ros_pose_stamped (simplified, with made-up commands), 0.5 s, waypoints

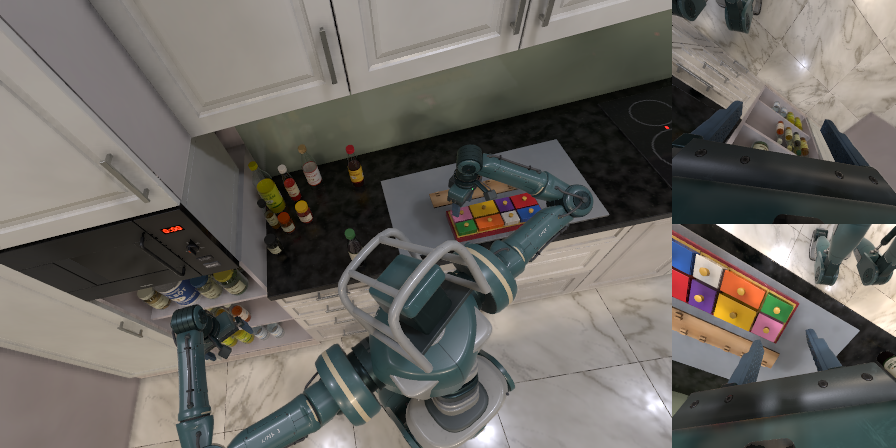R 265 -372 176, 0 0 -100, -25 97 0, 60. L 336 421 205, 0 0 -100, 0 100 0, 110. Base. Camera -152 150 1118, 55 -16 -82, -55 -81 -21
right_pose: {position: {x: 0.2652, y: -0.3722, z: 0.1759}, orientation: {x: -0.127, y: 0.992, z: 0.000, w: 0.002}}
right_gripper: {position: 0.0597}
left_pose: {position: {x: 0.3360, y: 0.4208, z: 0.2045}, orientation: {x: 0.000, y: 1.000, z: 0.000, w: 0.000}}
left_gripper: {position: 0.1100}
base: {forward: 0.0000, left: 0.0000, turn_left: 0.000}

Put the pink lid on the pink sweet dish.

finished: true
